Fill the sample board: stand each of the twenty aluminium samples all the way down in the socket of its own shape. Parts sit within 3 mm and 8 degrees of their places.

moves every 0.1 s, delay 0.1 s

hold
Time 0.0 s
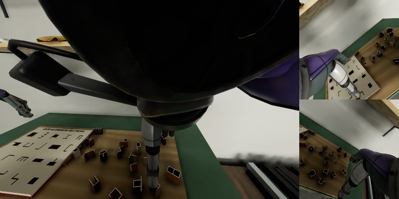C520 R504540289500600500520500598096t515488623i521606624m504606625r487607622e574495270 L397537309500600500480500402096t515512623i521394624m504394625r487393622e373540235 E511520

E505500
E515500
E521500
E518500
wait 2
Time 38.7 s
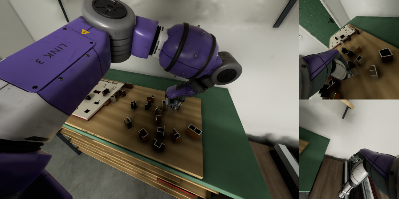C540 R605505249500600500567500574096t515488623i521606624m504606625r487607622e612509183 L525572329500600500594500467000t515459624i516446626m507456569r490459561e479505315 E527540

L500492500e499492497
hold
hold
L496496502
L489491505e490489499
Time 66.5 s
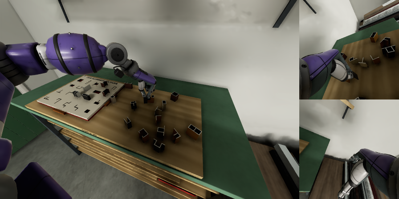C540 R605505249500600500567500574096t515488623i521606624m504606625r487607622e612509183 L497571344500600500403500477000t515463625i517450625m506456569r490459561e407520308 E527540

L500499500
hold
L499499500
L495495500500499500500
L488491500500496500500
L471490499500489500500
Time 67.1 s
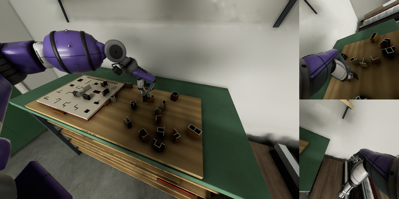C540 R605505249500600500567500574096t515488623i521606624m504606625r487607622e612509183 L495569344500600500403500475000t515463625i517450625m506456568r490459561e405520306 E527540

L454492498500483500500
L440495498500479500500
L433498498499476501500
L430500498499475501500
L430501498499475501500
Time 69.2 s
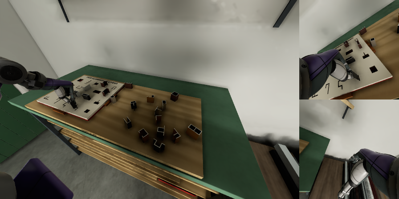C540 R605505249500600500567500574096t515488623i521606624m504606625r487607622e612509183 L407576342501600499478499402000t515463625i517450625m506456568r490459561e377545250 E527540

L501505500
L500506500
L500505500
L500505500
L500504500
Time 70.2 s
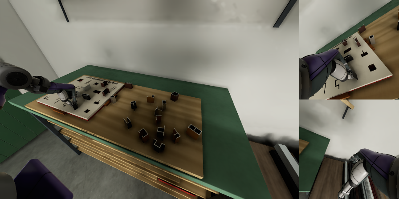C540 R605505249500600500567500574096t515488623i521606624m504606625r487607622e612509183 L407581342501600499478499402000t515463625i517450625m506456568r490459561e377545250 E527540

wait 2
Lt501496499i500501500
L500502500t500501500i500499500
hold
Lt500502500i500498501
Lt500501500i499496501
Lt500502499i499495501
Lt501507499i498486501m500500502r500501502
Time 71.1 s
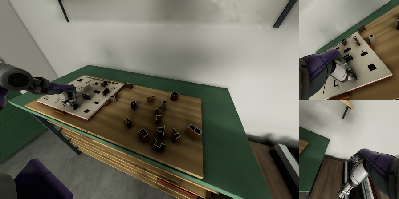C540 R605505249500600500567500574096t515488623i521606624m504606625r487607622e612509183 L407582342501600499478499402000t514466625i517450625m506456568r490459561e376545250 E527540

L500494500t501506500i498485502m500500504r500501504
L500485500t500502500i499491500m500500505r500501504e500501502
L507477500500505500500t500498500i500499499m500500502r500500503e500498507
L518474501500513500500t500496500m500500502e501497515
L537479502500527500500t500502500i500495500e501493522
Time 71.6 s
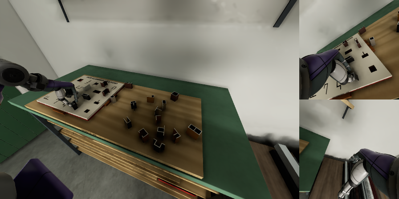C540 R605505249500600500567500574096t515488623i521606624m504606625r487607622e612509183 L409575342501600499474499403007t515470625i515439626m506456573r490460565e377544252 E527540

L554488502500541500500t500508500i500490500e503491532
L564496502500549500500e506487541
L568498503500551500500e510482549
L568500503500551500500i499498500
L568500502500551499500
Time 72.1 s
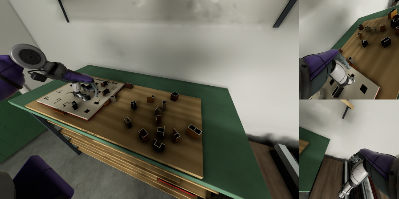C540 R605505249500600500567500574096t515488623i521606624m504606625r487607622e612509183 L438571343499600499415498448019t515477625i516429626m506456574r490459566e381536274 E527540

L567501502500551499500
L568500502500552499500
L566501502500550499500
L566501502500550499500e565476559
L567500502500551499500e577481555
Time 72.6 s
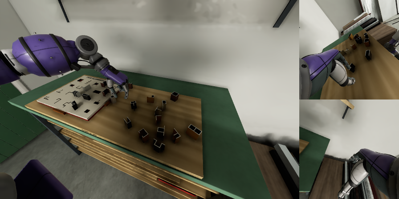C540 R605505249500600500567500574096t515488623i521606624m504606625r487607622e612509183 L472571344499600499406499535020t515477625i515429626m506456574r490459566e405521306 E527540

L568499503501551500500e587488547
L568501502501551500500e595495537
L568501502500551499500e604500526
L561504502500546499500e599504512
L551508501501538500500
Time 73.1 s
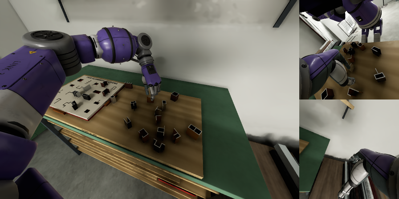C540 R605505249500600500567500574096t515488623i521606624m504606625r487607622e612510183 L506571345500600499470501595020t515477625i515429626m506456574r490459566e454519323 E527540

L535511501501526500500
L518512500501513500500
L506510501501505500500
hold
hold
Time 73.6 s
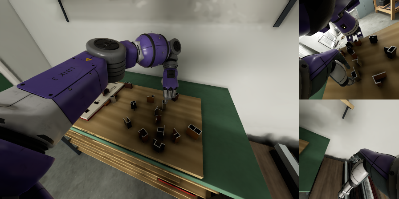C540 R605505249500600500567500574096t515488623i521606624m504606625r487607622e612509183 L519576345500600500502500600020t515477625i515429626m506456574r490459566e471523321 E527540

hold
L500505500
L500510500
L500514500500501500500
L500514500
L500512500
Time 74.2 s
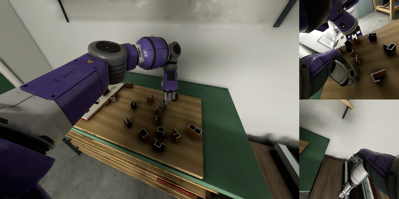C540 R605505249500600500567500574096t515488623i521606624m504606625r487607622e612509183 L519580345500600500503500600020t515477625i515429626m506456574r490459566e471525321 E527540

L500509500t500496500i500504500
L500506500t500494500i500506500
Lt500494500i500506500
Lt500494500i501507500
L500500500t500499499i500503499
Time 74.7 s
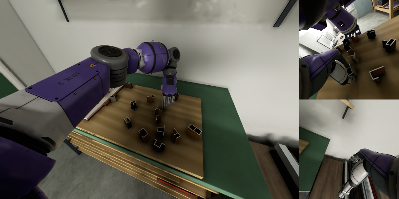C540 R605505249500600500567500574096t515488623i521606624m504606625r487607622e612509183 L519583345500600500503500600012t515472625i515434626m506456574r490459566e472527321 E527540

Lt501495498i501506498m500500499r500500499
Lt501494498i501506498m500500497r500500497
L500499500t501493499
L500495500t500493499m500500497r500500497
L500490500m500500497r500500497
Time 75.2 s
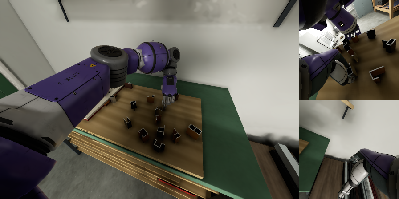C540 R605505249500600500567500574096t515488623i521606624m504606625r487607622e612509183 L519583345500600500503500600011t515472624i516436625m506456571r490459563e471526321 E527540

L500482500t500494499m500500497
L500476500e499485498
L500473500m500500497r500499498
L500476500
L500486500
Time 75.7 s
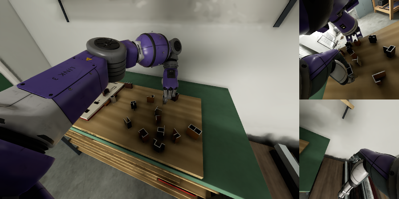C540 R605505249500600500567500574096t515488623i521606624m504606625r487607622e612509183 L519573345500600500503500600011t515471625i516435625m507456567r490459559e471521321 E527540

hold
hold
hold
L495495501500496500500
L488491503500490500500
L474490509500478500500
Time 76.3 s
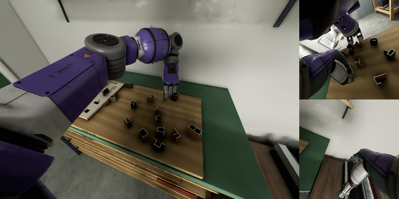C540 R605505249500600500567500574096t515488623i521606624m504606625r487607622e612509183 L517569346500600500499500600011t515471625i516435625m507456566r490458559e468519321 E527540

L460492513500466500500e438492504
L448495517500457500500e421492498
L443498517500453500500e417497491
L442500517500451500500e419501483
L442500518500450500500e425501476
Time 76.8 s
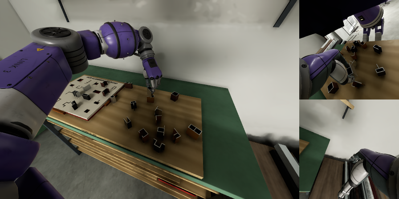C540 R605505249500600500567500574096t515488623i521606624m504606625r487607622e612510183 L495567353499600501437499578011t515471625i516435625m507456566r490458559e431517319 E527540

L442500518499450500500t501494498e432502470
L440499519499449500500
L441500518500450500500
L442500518500451500500
L441500518500449500500
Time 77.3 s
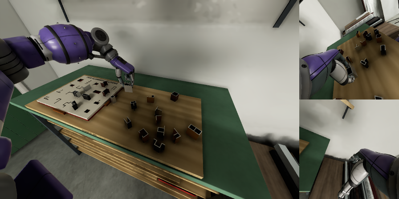C540 R605505249500600500567500574096t515488623i521606624m504606625r487607622e612509183 L465567362499600499400499501011t515471624i516435625m507456566r490458559e400521302 E527540

L441500518499450500500
L442499518500450500500
L443500519500450500500
L443500518500451500500
L442500518499450500500
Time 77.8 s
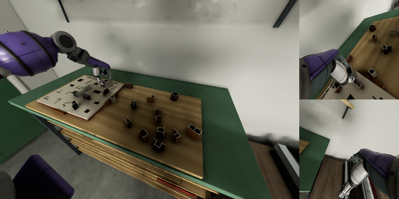C540 R605505249500600500567500574096t515488623i521606624m504606625r487607622e612509183 L435567372501600499436500423011t515471624i516435625m507456566r490458559e387529287 E527540

L440500518499449501500
L441500519500449501500
L443500519500450501500
L441500519500449500500
L442500519500450500500
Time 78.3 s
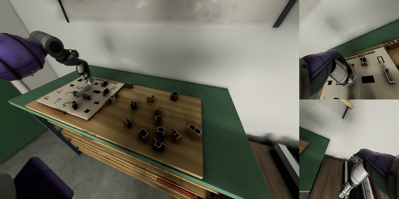C540 R605505249500600500567500574096t515488623i521606624m504606625r487607622e612509183 L405567381503600500520499402011t515471624i516435625m507456566r490458559e387529287 E527540

L443501518499451501500
L444502518499451501500
L448503517499454501500
L459511513500463501500e535491535
L472519509500473501500e532497530
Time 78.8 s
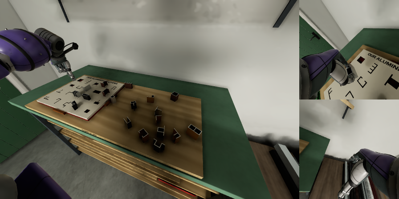C540 R605505249500600500567500574096t515488623i521606624m504606625r487607622e612509183 L376568390504600501586498449011t515471624i516435625m507456566r490458559e400524302 E527540

L484521506500484502500
L494519503
L500513501
L501507500
hold
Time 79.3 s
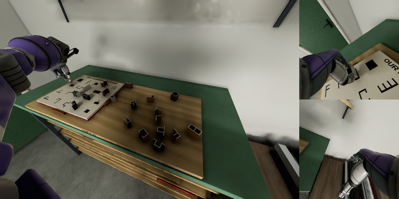C540 R605505249500600500567500574096t515488623i521606624m504606625r487607622e612509183 L371576392502600502594499466011t515471624i516435625m507456566r490458559e405526307 E527540

hold
hold
L500503500500501501500
L500505500501501502500
L500506500
L500505501
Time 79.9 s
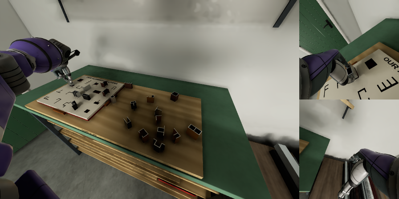C540 R605505249500600500567500574096t515488623i521606624m504606625r487607622e612509183 L371578392500600503594501466011t515471624i516435625m507456566r490458559e404527306 E527540

L500504501
L500504500
L500504500
L500505500t502494499i500506499
L501505500
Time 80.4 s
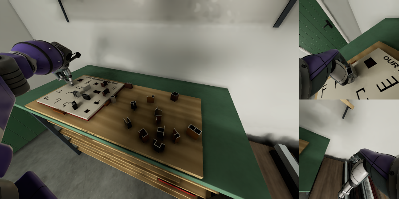C540 R605505249500600500567500574096t515488623i521606624m504606625r487607622e612509183 L370580392500600503594501465011t515471624i516435625m507456566r490458559e405527307 E527540

L500504500
L500503500
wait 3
Lt500497499i500503499
L500502500t501500500i500500501
Lt500501500i500499500
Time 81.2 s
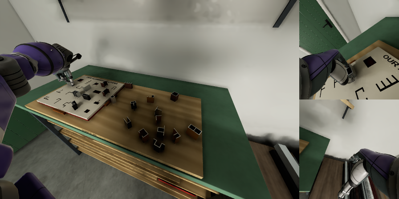C540 R605505249500600500567500574096t515488623i521606624m504606625r487607622e612509183 L371582392500600503594501465011t516471624i515435626m507456566r490458559e405528307 E527540

Lt500502500i500499500
Lt500503500i500498499
Lt500503500i500497500
Lt499503500i500496500m500500502r500501503
L500494500m500502504r500501505
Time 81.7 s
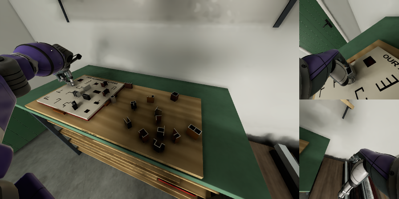C540 R605505249500600500567500574096t515488623i521606624m504606625r487607622e612509183 L371582392500600503594501465016t516475624i515431626m507456566r490458559e405528307 E527540

L500486500500501500500m500502504r500501505
L506477497500505500500m500501504r500500504
L514474493499510500500t499499500i500503499m500498505r500500503
L527479488499519500500t500496500i501506499m500498503r500500501
L540488482499528500500t500499500i500502500m499499502r500500501
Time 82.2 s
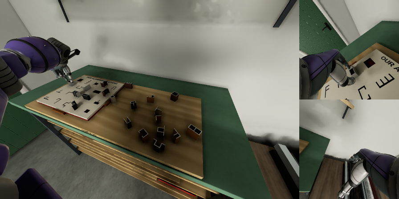C540 R605505249500600500567500574096t515488623i521606624m504606625r487607622e612509183 L374573390500600502590501457017t515476624i515431625m507457573r490460566e398525300 E527540

L550495477500535500500t500498500i500502500
L557498474499540500500t500501500i500499500m500500501
L563500472499545499500
L565501471499546499500
Re500500499 L566501471499547499500e489511479
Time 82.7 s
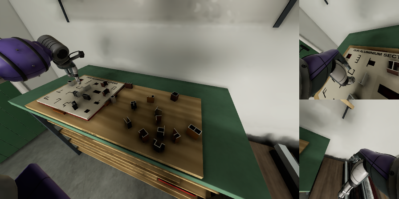C540 R605505249500600500567500574096t515488623i521606624m504606625r487607622e612509183 L402571378500600502543501410015t515475624i516432625m506457574r490460566e385531283 E527540

L566501471499547500500
L565500472499546500500t500499500
L563502471498545500500
L561503473499543499500
L554507477499538499500
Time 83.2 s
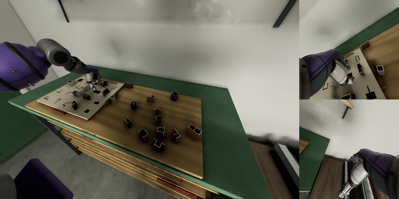C540 R605505249500600500567500574096t515488623i521606624m504606625r487607622e612509183 L435571363499600501465500406015t515474624i516432625m506457574r490460566e383532280 E527540

L541511482499529499500
L525513489499518499500
L512512495500509499500
L503508499
hold
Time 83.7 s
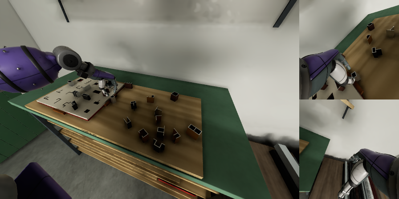C540 R605505249500600500567500574096t515488623i521606624m504606625r487607622e612509183 L449576356500600501433500425015t515474624i516432625m506457574r490460566e384531283 E527540

L500500500
hold
L500501500
L500505500499500500500
L500510500
L500514500
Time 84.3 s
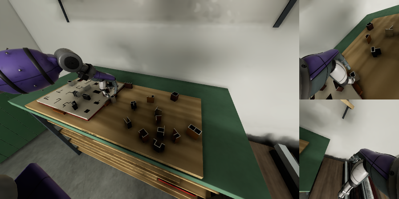C540 R605505249500600500567500574096t515488623i521606624m504606625r487607622e612509183 L450577356500600500433500425015t515474624i516432625m506457574r490460566e385531283 E527540

L500515499
L500512500
L500508500t500497500i500503500
Lt500496500i500504500
L500502500t500496500i500504500
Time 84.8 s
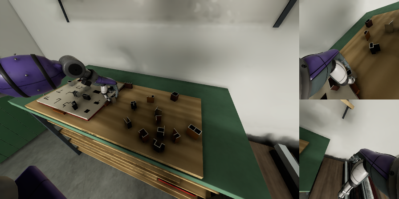C540 R605505249500600500567500574096t515488623i521606624m504606625r487607622e612509183 L450583356500600499433500425013t515472624i516433625m506457574r490460566e385532283 E527540

L500501500t500496500i500504500
Lt500496500i500504500
Lt500496500i500505500
Lt500498499i500503499m500500499
L500499500t500495498i501505498m500500497r500500497
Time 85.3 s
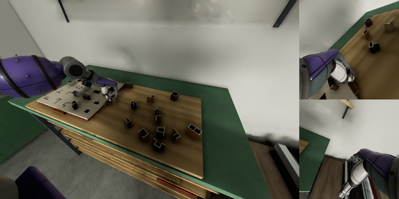C540 R605505249500600500567500574096t515488623i521606624m504606625r487607622e612509183 L450584356500600500433500425007t515469625i515438626m506457574r490460566e385532283 E527540

L500495500
L500488500t500493499i501506499m500500497r500500497
L500478500m500500497r500500497
L500471500m500500497
L500468500i501507498m500500497r500499497
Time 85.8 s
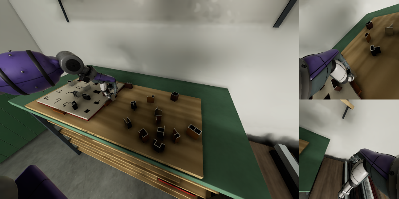C540 R605505249500600500567500574096t515488623i521606624m504606625r487607622e612509183 L449576356500600500433500425006t515468625i516438626m507456569r490459561e384531283 E527540

L501470500
L500479500
L500487500
hold
hold
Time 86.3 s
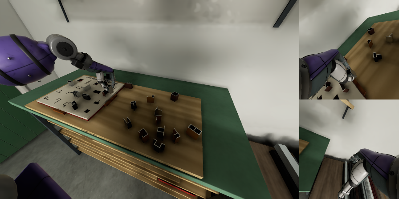C540 R605505249500600500567500574096t515488623i521606624m504606625r487607622e612509183 L450566356500600500433500425006t515468625i516438626m507456568r490459559e385530284 E527540

hold
B498501502
B489506510
Lt501493498i500506498m500500499 B475513523
L497499498500499500500 B463519534
B460521537
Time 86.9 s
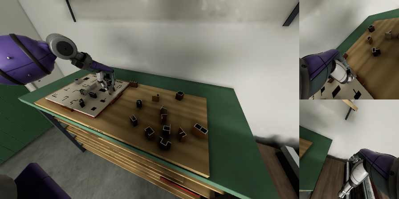C540 R605505249500600500567500574096t515488623i521606624m504606625r487607622e612509183 L449566356500600499434499425006t515468625i515438625m507456567r490459559e385530283 E527540

B467517530
B481510517
hold
hold
L502501502
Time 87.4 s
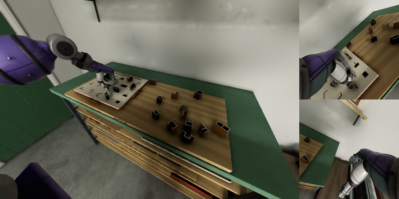C540 R605505249500600500567500574096t515488623i521606624m504606625r487607622e612509183 L450566356500600499434500425006t515468625i515438625m507456567r490459559e385530284 E527540

hold
hold
hold
hold
L503500497500496500500
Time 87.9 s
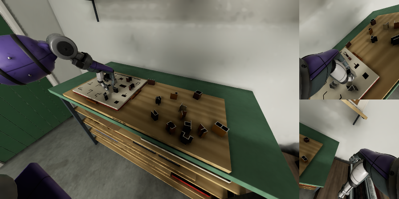C540 R605505249500600500567500574096t515488623i521606624m504606625r487607622e612509183 L450566356500600499434499425006t515468625i515438625m507456567r490459559e385530284 E527540

L506500494500491500500
L511502489500484500500
L514506487500480500500
L512516490500484500500
L507524494500490500500
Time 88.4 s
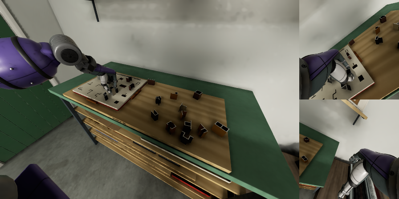C540 R605505249500600500567500574096t515488623i521606624m504606625r487607622e612509183 L455569352500600500455500411006t515468625i515438625m507456567r490459559e385530284 E527540

L503522497
L501516499
L500509500
hold
L500501500
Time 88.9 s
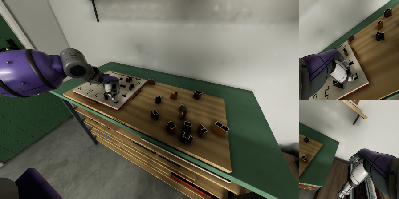C540 R605505249500600500567500574096t515488623i521606624m504606625r487607622e612509183 L455576351500600499458499409006t515468625i515438625m507456567r490459559e385531283 E527540

hold
hold
L500503500499502500500
L499505499499503500500
L499506499
L499505500500501500500
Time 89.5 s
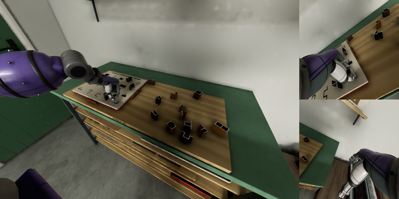C540 R605505249500600500567500574096t515488623i521606624m504606625r487607622e612509183 L455578351500600498455499411006t515468625i515438625m507456567r490459559e385531283 E527540

L500504500
L500504500
L500505500
L500505500
L500505500
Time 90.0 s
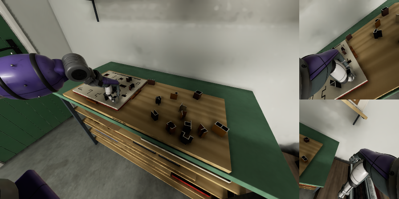C540 R605505249500600500567500574096t515488623i521606624m504606625r487607622e612509183 L455580351500600498455499411006t515468625i515438625m507456567r490459559e385531283 E527540

L500504500
hold
L500501500
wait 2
L500501500t500497499i500503499
L500502500t500500501i500500501
Lt500501500i500499500
Lt500501500i500499500
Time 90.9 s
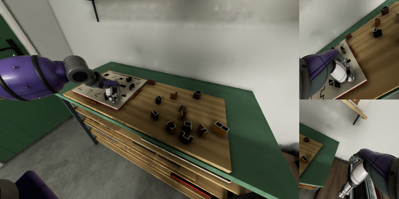C540 R605505249500600500567500574096t515488623i521606624m504606625r487607622e612509183 L455582351500600498455499411008t515469625i515437626m507456567r490459559e385531283 E527540

Lt500502499i500498499
Lt500503500i500497500
Lt500504500i499496500
L500494500m500500502r500501503
L501486500i500499500m500499504r500501505
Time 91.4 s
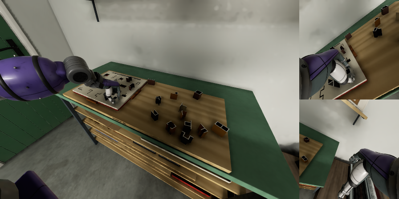C540 R605505249500600500567500574096t515488623i521606624m504606625r487607622e612509183 L455582351500600498455499411013t515473625i515433626m507456567r490459559e385531283 E527540

L506478497500502500500r500501505
L514475493500504500500m499499503
L530479487500509500500r500500502
L548488479500515500500m500500502
L559496473500518500500m500500502
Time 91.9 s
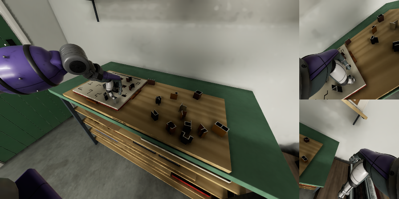C540 R605505249500600500567500574096t515488623i521606624m504606625r487607622e612509183 L464572347500600499447499415015t515474625i515432626m506455571r490460565e388529289 E527540

Re500500500 L563499471501519500500e525489532
L561500472501519500500m500500501e529487533
L560501472500519500500m500501501e533487534
L554505474499516499500e535492531
L545508478500514499500m500501501e532495525
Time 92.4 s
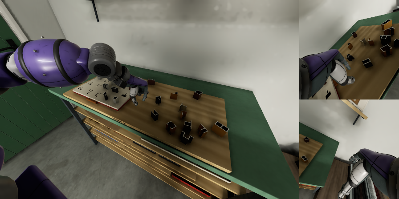C540 R605505249500600500567500574096t515488623i521606624m504606625r487607622e612509183 L495571332499600500422499437015t515474625i515432626m506456573r490460566e404523305 E527540

L530511486500509499500m500500501e521497516
L515512493500505499500e512500508
L505509498e504503503
hold
L500501500500500500500
